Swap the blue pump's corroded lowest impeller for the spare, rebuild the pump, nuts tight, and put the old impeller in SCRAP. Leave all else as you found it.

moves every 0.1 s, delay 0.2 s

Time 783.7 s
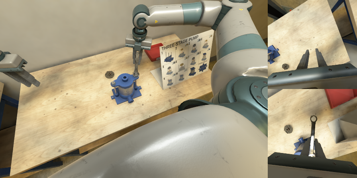C560 R502624375496600500598504482019e589551365 L374611327500600500400500496029e340540248 E472560

R497498500500489496500
R496498502500489496500
R495498505
R496499510
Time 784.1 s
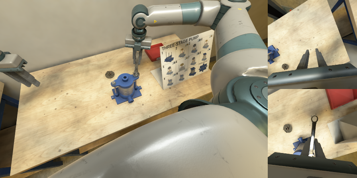C560 R502624375498600500599502488018e588551366 L373611327500600500400500496029e340540249 E472560

R496497513
R496486511501502500500
R496475508501507500500
R492472509501525500500
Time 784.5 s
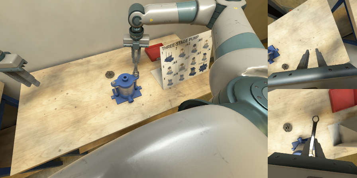C560 R501624378501600500600499494017e585551367 L373611327500600500400500496029e340540249 E472560

R488478512501543500500
R483493516500558501500
R481508518500565501500e479505506
R481519519501569501500e477510506
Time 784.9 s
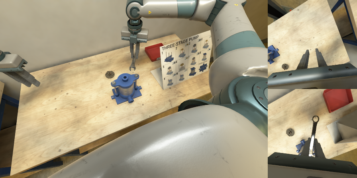C560 R498617381501600501596499472017e582548368 L373611327500600500400500496029e340540249 E472560

R481524519501570500500e475512506
R481526519501570500500
R481526519501570501500
R481526519501570501500
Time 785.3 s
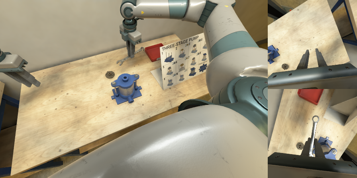C560 R492621387501600500552500415017e575550370 L373611327500600500400500496029e340540249 E472560

R481526519501570501500
R481527519501570500500
R481527520502570500500
R481527519502570500500
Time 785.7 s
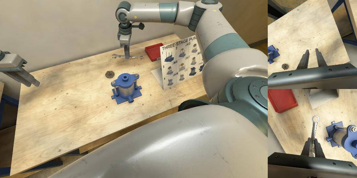C560 R486630394501600500477500403017e568556371 L374611327500600500400500496029e340540249 E472560

R481526519502570500500e471517500
R481526519501570501500
R480525519501570501500
R481526519501570501500
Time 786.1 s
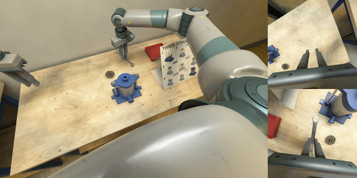C560 R480639401501600500415501447017e559562372 L374611327500600500400500496029e340540249 E472560

R481526519502570500500
R481527519501570500500
R481526519502570500500
R481526519501569500500
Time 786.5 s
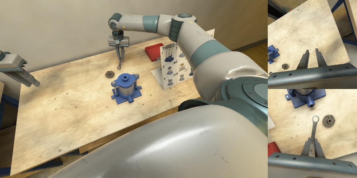C560 R474648407501600500402501521017e550568371 L374611327500600500400500496029e340540249 E472560

R483525518501566500500
R486520515501555500500
R489515511502542500500
R493508506502526501500
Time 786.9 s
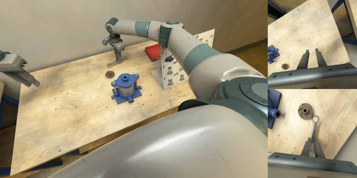C560 R467657414501600500445501583017e539574369 L374611327500600500400500496029e340540249 E472560

hold
hold
hold
hold
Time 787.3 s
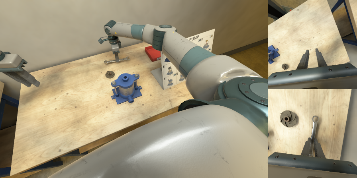C560 R464661417501600501479499598017e533577368 L374611327500600500400500496029e340540248 E472560

hold
R502506499499500500500
R503513498
R503517498
R502515498
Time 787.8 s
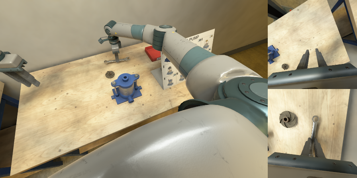C560 R464661417500600501480499598017e533577368 L374611327500600500400500496029e340540249 E472560

R501509499
hold
hold
hold
